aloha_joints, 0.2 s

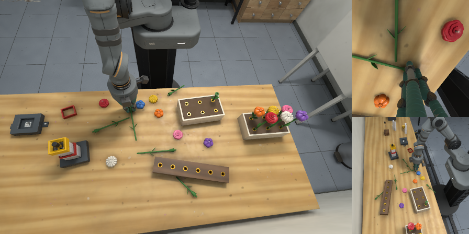R joints 71 -73 34 131 -4 17 18, 393 -140 13, 0 0 -100, -35 -94 0, 17. Torso joints 711. Base. Camera 764 -32 730, -40 12 -91, 10 99 9
[1.245, -1.276, 0.601, 2.289, -0.073, 0.294, 0.319, 0.13, 0.711, 0.000, 0.000, 0.000]

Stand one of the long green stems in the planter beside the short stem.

[1.233, -1.265, 0.538, 2.298, -0.090, 0.355, 0.306, 0.10, 0.711, 0.000, 0.000, 0.000]
